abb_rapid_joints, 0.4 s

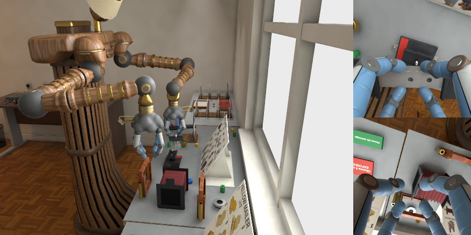R joints 99 84 -86 120 87 -96 -42, 458 -581 320, 0 0 -100, 46 89 0, 44, tips 0 -32 179, 32 0 179, 0 32 179, -32 0 179. L joints 16 83 -102 116 79 -82 -108, 485 -84 192, 0 0 -100, 88 -47 0, 46, tips 0 33 178, 31 3 177, -3 -33 177, -33 -3 177. Torso joints 404. Base. Camera 728 -1551 835, -14 93 -34, 99 14 -2
T_ROB_R: MoveAbsJ [98.6,84.2,-85.6,120.3,86.7,-96.4,-41.6], vmax, fine, tool0;
T_ROB_R: g_MoveTo 44.4;
T_ROB_R: Set_thumb [0.0,-32.1,179.0];
T_ROB_R: Set_index [31.9,0.0,178.8];
T_ROB_R: Set_middle [0.0,32.0,178.8];
T_ROB_R: Set_ring [-32.0,0.0,178.6];
T_ROB_L: MoveAbsJ [16.4,83.4,-102.1,115.6,78.6,-82.2,-107.6], vmax, fine, tool0;
T_ROB_L: g_MoveTo 46.2;
T_ROB_L: Set_thumb [0.0,33.1,178.1];
T_ROB_L: Set_index [31.3,2.8,177.1];
T_ROB_L: Set_middle [-2.6,-32.8,177.3];
T_ROB_L: Set_ring [-32.7,-3.5,177.2];
Set_torso [403.9];
Set_base [0.0,0.0,0.0];

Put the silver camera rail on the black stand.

T_ROB_R: MoveAbsJ [98.6,84.2,-85.6,120.4,86.7,-96.4,-41.5], vmax, fine, tool0;
T_ROB_R: Set_index [32.6,0.0,178.7];
T_ROB_R: Set_middle [0.0,31.9,178.7];
T_ROB_R: Set_ring [-32.7,0.0,178.6];
T_ROB_L: MoveAbsJ [13.1,81.0,-106.5,112.6,74.8,-78.4,-120.3], vmax, fine, tool0;
T_ROB_L: g_MoveTo 30.9;
T_ROB_L: Set_thumb [-2.0,17.1,170.1];
T_ROB_L: Set_index [14.3,-13.1,168.1];
T_ROB_L: Set_middle [13.1,-12.7,166.2];
T_ROB_L: Set_ring [-12.0,12.6,166.2];
Set_base [-0.1,0.1,0.0];
